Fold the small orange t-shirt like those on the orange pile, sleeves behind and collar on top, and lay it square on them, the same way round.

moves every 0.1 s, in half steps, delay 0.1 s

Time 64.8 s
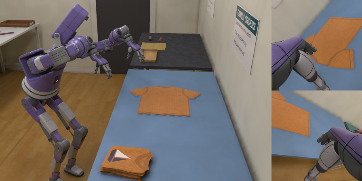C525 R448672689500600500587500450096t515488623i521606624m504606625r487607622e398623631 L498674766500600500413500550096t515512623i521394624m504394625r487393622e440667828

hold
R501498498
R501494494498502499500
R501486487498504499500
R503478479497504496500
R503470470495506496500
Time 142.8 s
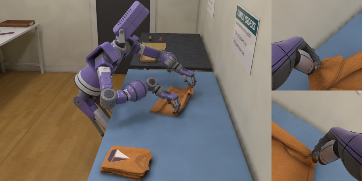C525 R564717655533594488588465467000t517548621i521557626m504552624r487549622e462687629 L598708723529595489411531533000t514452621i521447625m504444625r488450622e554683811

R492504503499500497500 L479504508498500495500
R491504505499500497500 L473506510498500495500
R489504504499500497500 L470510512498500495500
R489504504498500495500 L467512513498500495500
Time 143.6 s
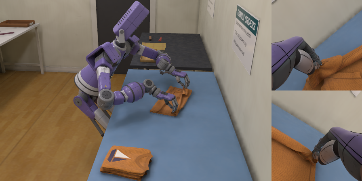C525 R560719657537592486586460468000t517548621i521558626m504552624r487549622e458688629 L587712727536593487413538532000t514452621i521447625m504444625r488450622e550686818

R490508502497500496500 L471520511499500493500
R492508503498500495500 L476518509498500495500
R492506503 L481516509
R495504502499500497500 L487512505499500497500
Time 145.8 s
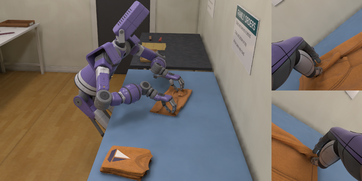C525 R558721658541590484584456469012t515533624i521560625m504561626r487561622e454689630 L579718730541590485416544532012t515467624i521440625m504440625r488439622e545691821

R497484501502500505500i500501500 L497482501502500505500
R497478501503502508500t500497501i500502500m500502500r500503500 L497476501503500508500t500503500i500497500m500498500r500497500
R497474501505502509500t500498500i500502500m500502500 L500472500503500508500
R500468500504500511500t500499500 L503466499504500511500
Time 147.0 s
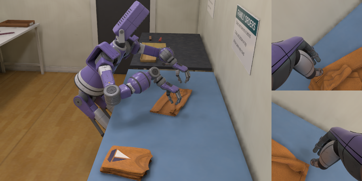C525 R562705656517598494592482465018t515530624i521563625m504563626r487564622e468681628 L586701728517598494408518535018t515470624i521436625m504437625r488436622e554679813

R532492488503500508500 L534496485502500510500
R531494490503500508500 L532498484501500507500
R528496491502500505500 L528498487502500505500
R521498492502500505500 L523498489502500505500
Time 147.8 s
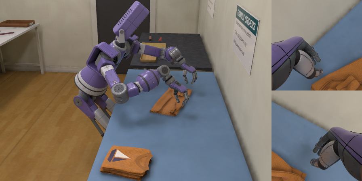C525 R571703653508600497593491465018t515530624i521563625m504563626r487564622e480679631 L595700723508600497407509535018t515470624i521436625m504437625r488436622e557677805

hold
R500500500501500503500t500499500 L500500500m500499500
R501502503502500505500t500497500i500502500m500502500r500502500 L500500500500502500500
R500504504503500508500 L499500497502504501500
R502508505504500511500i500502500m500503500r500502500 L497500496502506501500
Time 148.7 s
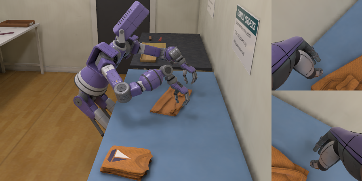C525 R571705655497600501593503464027t515526624i521568625m504568626r487568622e484679633 L594700722508600497409509540019t515470624i521436625m504436625r488436622e557677806

R499518506509498524500t500493500i500506500m500506500r501506500 L496500494500514500500
R497518505509500524500t500498500i500502500m500502500r500502500 L494500493500514500500t500501500i500499500r500499500
R496520505509500519500t500493500i500507500m500507500r500507500 L493500492502516501500
R494520504506500516500t500498500i500502500m500502500r500501500 L493498490502518501500t500501500m500499500e503490504
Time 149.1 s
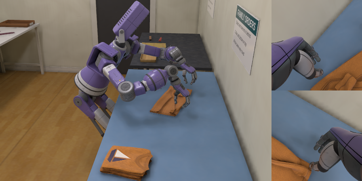C525 R570709657480598508591522466038t515521624i521573625m504573626r488574622e490678636 L593700721508600496413508549021t515471624i521435625m504435625r488435622e557677807

R493520506504500515500t500493500i500506500m500506500r500506500 L493498490502518501500
R493520506503500512500t500498500i500501500m500501500r500501500 L495498491500518500500t500501500i500499500m500499500r500499500
R492520503504500511500t500494500i500506500m500506500r500506499e504498502 L493498490500520500500
R492518503505500509500t500498500i500502500m500502500r500502499 L492500489501522503500t500501500m500499500
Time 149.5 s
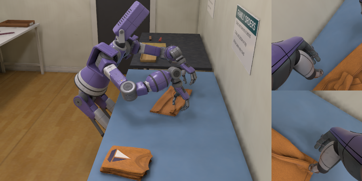C525 R568713658469594511588533467048t515515624i521578626m504578626r488579622e492679638 L592700719507600497420508560023t515472624i521434625m504434625r488434622e558675807

R493514501503500508500t501495500i500505500m500505500r500505500 L492498489502522501500
R493514501503500508500t501498500i500501500m500501500r500502500 L492498488500522500500t500501500i500499500m500499500r500499500
R496510500502500505500t500497500i500503500m500503500r500503500 L492498488500522500500m500499500
R497506501t500498500 L491500487502524501500t500502500i500498500m500499500r500498500
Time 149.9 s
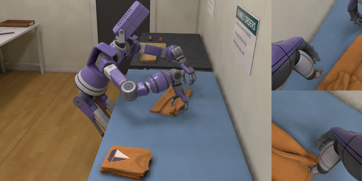C525 R566716658463592514586539468056t515511624i521582626m504582626r488583622e493679638 L590699717506600496431507572024t515473624i521434625m504433625r488433622e558675807

R497504501 L491498487502524501500t500501500m500499500
R495502502 L492498489502524501500t500502500m500499500
R489502504 L491498487502526501500m500499500
R487502505 L491498487502526501500i500499500m500498500r500499500
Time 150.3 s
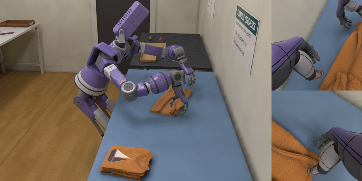C525 R565717658462592514586540468060t515510624i521584626m504584626r488584621e492680638 L588699714505600497445505583027t515474624i521432625m504432625r487431622e558674806

R481502507 L491498487500524500500m500499500
R479502508 L491498487500524500500t500501500i500499500m500499500r500499500
R473502510 L491500487501526503500
R471500511 L492498488502526501500t500502500i500499500m500499500r500499500
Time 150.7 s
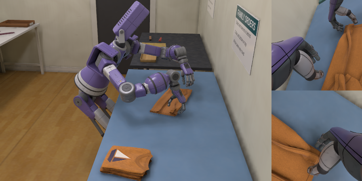C525 R562718660462592514586540468060t515509624i521584626m504584626r488584621e489681637 L587699712504600497459505591030t515475624i521431625m504431625r487430622e558674804

R468500512 L491498487502524501500
R465498513 L491498487502524501500i500498500m500498500r500498500
R463496514 L491500487502524501500m500499500
R462494515 L492500488502524501500t501501500m500499500
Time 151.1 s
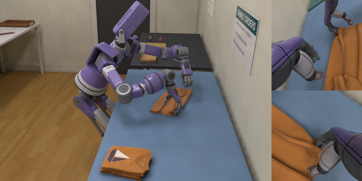C525 R556718662463592514586540468060t515509624i521584626m504584626r488584621e485682634 L585698709503600497477503597032t514477624i522430625m504430625r487429622e559674801

R462492515 L492498489502524501500
R462490515t500501500i500499500m500499500r500499500 L492498489500522500500t500501500i499499500m500499500r500499500
R463484514499500497500 L491498487500522500500t500501500
R468478512499500493500t500502500i500498500m500498500r500498500 L492500489502520501500t500501500i500499500m500499500e504490482
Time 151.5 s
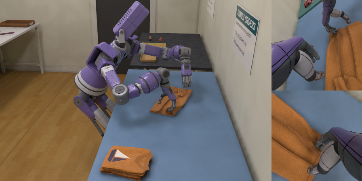C525 R547716666463592514586540468060t515510624i521584626m504584626r488584621e479682632 L583698706502600498497502600034t515478624i521428625m504428625r487428622e560673797

R471472511496500489500t500505500r500494500 L492498489502520501500t500501500m500499500
R473470510496500489500t500502500i500498500m500498500r500498500 L493500490502520501500t500501500i500499500m500499500r500499500
R477472507497494488500t500504500i500497500r500495500 L493500490502520501500
R480476504498486486500t500509499i499494499m500496499r500501500 L493498490500518500500t500501500m500499500
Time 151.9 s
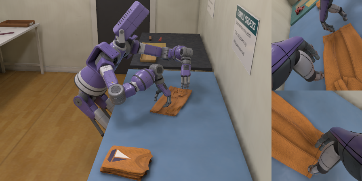C525 R541711668469594511588533467054t515513624i521582626m504582626r488580621e474680630 L581698704501600499512501599037t515479624i521427625m504427625r487427622e560672793

R481478502498480486500t500502500i500499500m500498500r500501500 L493498490500516500500
R484478501499478484500t500507500i500496500m500496500r500501500e461480484 L494498493502514501500t500501500i500499500
R485482500500478485500t500497500i500501500m500499500r500499500 L496500494502514501500
R487484499500478487500t500499500i500499500r500498500 L496500494500512500500t500501500r500499499
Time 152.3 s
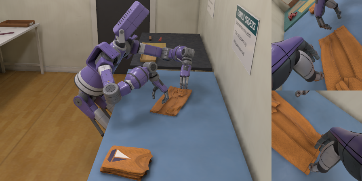C525 R537706668479598506595522478046t515518624i521578625m504579626r488580621e467677626 L580698702501600500524500597038t515480624i521427625m504426625r487426622e561671789

R490486498499480488500t500497500 L496500494500510500500
R490488498501484489500i500499500m500499500r500498500 L496500494500508500500r500499500
R493490497501486489500r500499500 L497500496500508500500
R495492497500488491500 L497500496502506501500
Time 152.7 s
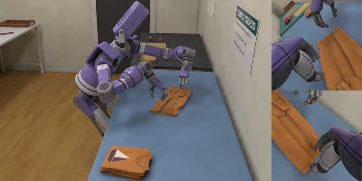C525 R535703668488599504599513492046t515517624i521577625m504578625r488578621e459674624 L579698701501600500532500595039t515480624i521426625m504426625r487425621e561671787

R496494498500492496500 L499500497502504501500
R496498498501496498500 L498500499500502500500
hold
R500500500 L500500500
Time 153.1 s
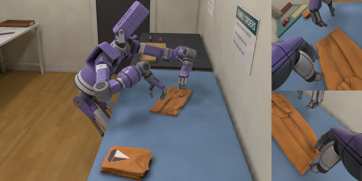C525 R534701667492600503600508499045t515517624i521577625m504577625r488578621e455672623 L578698700500600500535500594039t515480624i521426625m504426625r487425622e561671785

hold
hold
R500500500500498500500 L499500497
R500502500500496500500 L496500494
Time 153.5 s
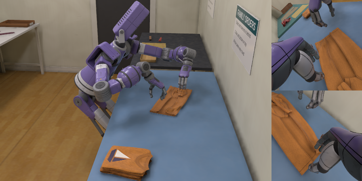C525 R534701667492600503600508499045t515517624i521577625m504577625r488578621e455672623 L578698700500600500535500594039t515480624i521426625m504426625r487425622e561671785

R500504500500492500500 L494500489
R499506502501488498500 L492500483
R499508502501484498500 L490502478
R497508501501480498500 L488502473
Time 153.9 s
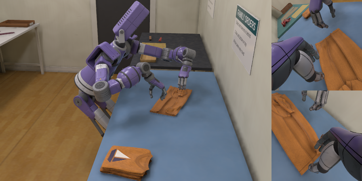C525 R534702667492600503600508505045t515517624i521577625m504577625r488578621e454672623 L577698698500600500535500594039t515480624i521426625m504426625r487425622e560671783

R497510501501478498500 L488504468
R498512504501474498500r500499500 L486504465
R498512504501472498500i500499500 L484506464
R498514504501470498500i500500501 L483510461
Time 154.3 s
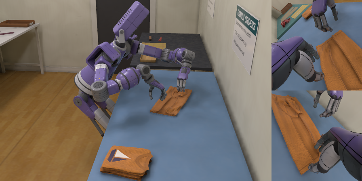C525 R534704668493600502598507521045t515517624i521577625m504577625r488578621e452672623 L575699691500600500535500594039t515480624i521426625m504426625r487425622e560671778

R498514504501468498500t500505500i500498500m500499500 L483512461
R498514504501468498500t500501500i500499500r500499500 L484514459500502500500
R498516504502466496500 L484514459e492496465
R498516504500466496500m500499500 L482514458e491496467
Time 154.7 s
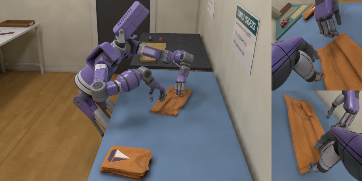C525 R533707669494600501590505543042t515519624i521576625m504576625r488577621e451673623 L571701683500600500535500594039t515480624i521426625m504426625r487425622e558671771

R496516503500464496500 L482516458e489500466
R496516503501464498500i500499500 L484518459e487504465
R498516504501466498500 L485520462e488504468
R498516504501468498500r500499500 L486520465500500500500
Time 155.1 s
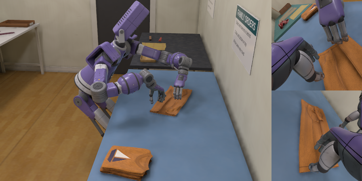C525 R533711669496600500576503565043t515518624i521575625m504575625r488576621e451674624 L567704674500600500536500593039t515480624i521426625m504426625r487425622e556671763

R498514504501468498500t500501500 L487522467
R498514504501468498500t500500501 L486524469
R498514504501470498500t500501500m500499500 L487526472
R498512504501474498500 L489526475e490500480
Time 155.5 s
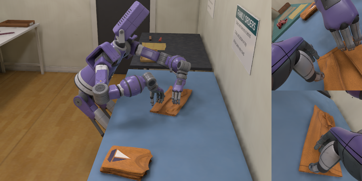C525 R533714670498600500558501581042t515518624i521575625m504575625r488575621e454677625 L564709667500600500536500593039t515480624i521426625m504426625r487425622e553672757

R499510502499476497500 L490526478e494492484
R499510502499478497500 L491522481e496490485
R497508501500484500500 L494520484e495494487
R499506502500486500500 L495516487e496494489
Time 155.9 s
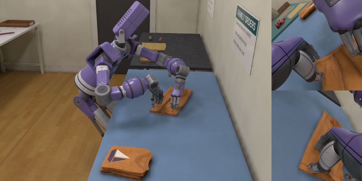C525 R532716671500600500542500591041t515519624i521575625m504574625r488575621e456679625 L562714662500600500536500593039t515480624i521426625m504426625r487425622e551671753

R499504502500490500500 L495512491e497496492
R500502500500494500500 L498506495e499496497
Le501496498
hold
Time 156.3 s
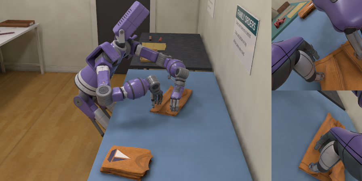C525 R532717671500600500536500593041t515519624i521575625m504574625r488575621e458680626 L561717660500600500536500593039t515480624i521426625m504426625r487425622e550670751

hold
R500504500 L500504500
R499508502 L501508503e503494504
R501512503 L501512503
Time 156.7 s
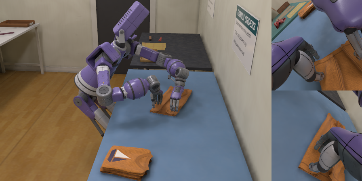C525 R532717671500600500535500594041t515519624i521575625m504574625r488575621e458681626 L561717660500600500536500593039t515480624i521426625m504426625r487425622e551670751

R501514503 L503512504
R501516503 L499518502499498502500e503500504
R501516503 L501516503
R501512503501500498500 L501512503
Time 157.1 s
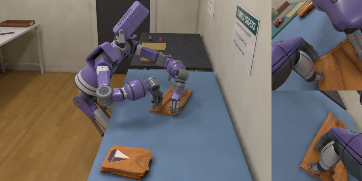C525 R532720671500600500535500594041t515519624i521575625m504574625r488575621e458681626 L562720660500600500535500594039t515480624i521426625m504426625r487425622e551670752

R501508503 L501508503e502496501
L500504500
hold
L500502500
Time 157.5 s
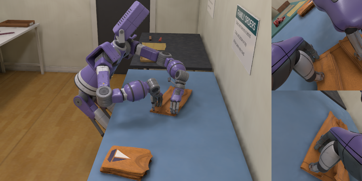C525 R532722672500600500535500594041t515519624i521575625m504574625r488575621e457682627 L562722661500600500535500594039t515480624i521426625m504426625r487425622e551669752

hold
hold
R500504500 L500502500
R500506500 L500506500
R500508500 L500508500
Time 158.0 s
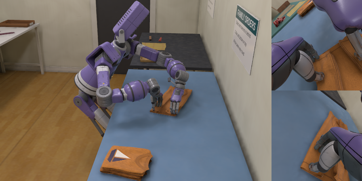C525 R533722672501600500535500594041t515519624i521575625m504574625r488575621e457682627 L562722661499600500535500594039t515480624i521426625m504426625r487425622e551669752

R500508500 L500508500
R500508500 L500508500
R500508500 L500508500
R500508500 L500508500m500499500
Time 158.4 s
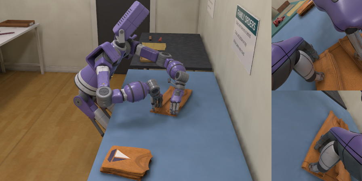C525 R533724672501600500535500594041t515519624i521575625m504574625r488575621e457683627 L562724661500600500535501594039t515480624i521426625m504426625r487425622e551670752

Rt500501500
L500508500
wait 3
Rt500502501m501501501 Lm500498501
Lt501500501i501499501
Rt500502500i500499500
Rt500504499i500498500m500499500r500496500 Lt501497500i500501500m500500501r500504500
R500508500t500510498i500495499m500497499r500493500 L501508503t501489498i500506499m500503500r500507500
R501508503t501518496i500491498m500495498 L502508505t501482496i499510498m500506499
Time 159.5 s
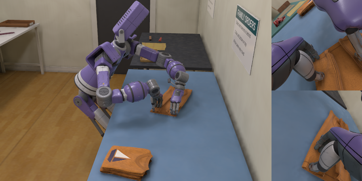C525 R533724672501600500535500594040t515520625i521574625m504574625r488574622e457683627 L562724661500600499535501594039t515480625i521426626m504426625r487426622e551670752

R501506503t502525493i500486497m500493498 L502508505t501479494i499512497m500507498r500504500
R501506503t503527490i499484496m500491498r500497500 L502508505t502481494i499512497m500507498r500504500
R501506503t502516494r500496500 L502506505t501491498i500507499m500505500r500504500
R501504503t501507498i500492498m500495500r500495500 L504506506t500497500r500504500
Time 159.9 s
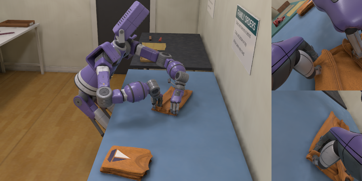C525 R533724672501600500535500594011t516540620i521563623m504568623r488568621e458683627 L562724661500600499535501594012t516462620i520436623m504433624r487432622e551671753

R501506503t500502500i500494499m500497500 L504506506t499501501i500502500r500504500
R500506504t500502501r500496500 L504508506t499501501m500502500r500504500
R500508504t500499502i500497500m500498501 L504508506t499503502i500501501m500501501
R503508504t500502500i500496499r500497500 L504508506t500499500i500503500m500502500
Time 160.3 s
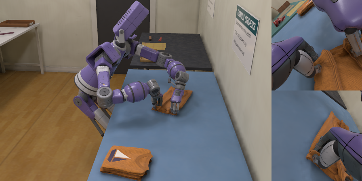C525 R533724673501600500535499594006t516541620i521561623m504563623r488563622e458684627 L562724662500600499535501594007t516460621i520439623m504436624r487438622e552671754

R503508504t500502500i500497500m500498501 L504510506r500501500
R501508503t500505498i500495499m500498500r500498500 L503510508t500494499i500505499m500504500r500502500
R500508504r500498500 Lt500495499
R502508505t501513496i500492498m500496499 L504508506t501488496i500509498m500505499r500502500
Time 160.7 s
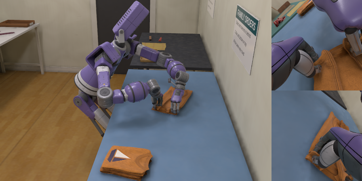C525 R533724674501600500535499594006t516539622i521560624m504561624r488560622e458684627 L563724663500600499535501594006t516460621i520440624m504438624r487440622e552671755

Rt502516494i499489497m500495499 L503510508t501485493i500511496m500506498r500502500
R503508504t503525488i499484494m500493497r500499500 L505510509t502482492i500513496m501507498r500502500
R502508505t503526487i499482493m500492497r500498500
Rt504530483i500480491m500490496 L504508506t503474487i499518493m501509497r500501500
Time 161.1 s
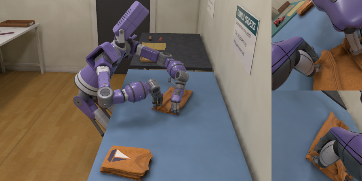C525 R534724675501600500535499594004t516541621i520560624m504560624r488559622e459684628 L563724664500600499535501594002t517458621i521441624m504441624r487443622e553671756

R500508504t504531483i500479491r500498500 L503508508r500502500
R500508504t504531482i498478490m501489495r500498500 L505510509t503470483i499522491m500511496
R500508504t503532482i495479491r500497500 Lr500502500
R500508504t503533481m501488495 L504508506t504469482i501523490
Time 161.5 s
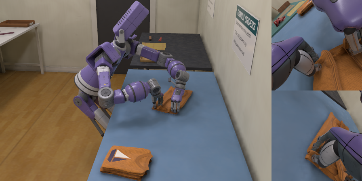C525 R534724676501600500535499593003t518541622i527558624m504560624r488558622e460684628 L563724665499600499535501594001t517457622i520441625m505442624r487444622e553671757

R500508504t505534481i490484493r500497499 L506508507t505467481i504524490m501511495r500502500
hold
Ri492483492m500487495 L502510505t504467480i500525489m500512495
Ri495480491r500498500 Lr500501500
